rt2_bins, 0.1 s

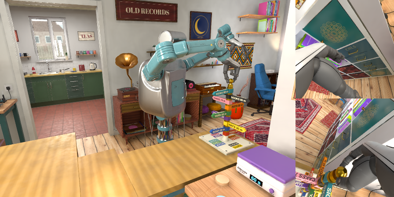R 512 -123 384, 1 -1 -100, 74 68 0, 11, tips 12 29 124, 21 65 125, 7 45 63. L 468 229 495, 0 0 -100, -100 0 0, 96, tips 15 12 123, 21 -106 124, 4 -106 125. Base. Camera 716 -1180 559, -58 77 -26, 80 59 -3

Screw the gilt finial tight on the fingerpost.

0 129 128 128 128 128 118 255 128 128 128 129 127 127 128 128 128 128 128 128 128 128 128 0 128 128 128 128 128 128 128 128 128 128 128 128
